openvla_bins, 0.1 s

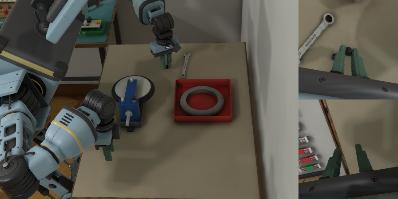R -125 168 1572, 8 75 66, 10 -67 74, 30. L 72 -143 2076, 9 75 66, -92 31 -23, 13. Base. Camera 1322, -9 -75 -66

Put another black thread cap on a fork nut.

128 128 128 128 128 128 69 125 117 114 128 128 128 1 128 128 128
